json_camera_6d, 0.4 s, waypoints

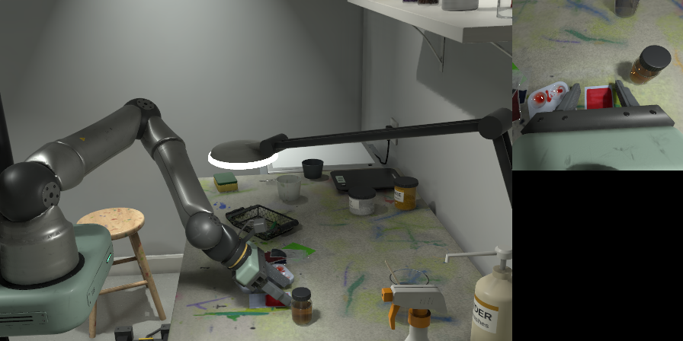R 61 259 1270, 76 60 25, 4 34 -94, 66. Base. Camera 698, -4 -94 -34
{"arm": {"position": [0.061, 0.259, 1.270], "rotation": [0.650, -0.723, -0.233, 0.043, 0.341, -0.939], "gripper": 0.066}, "base": [0.000, 0.000, 0.000]}

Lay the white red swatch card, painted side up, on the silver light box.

{"arm": {"position": [0.063, 0.270, 1.274], "rotation": [0.650, -0.723, -0.232, 0.043, 0.340, -0.939], "gripper": 0.066}, "base": [0.000, 0.000, 0.000]}
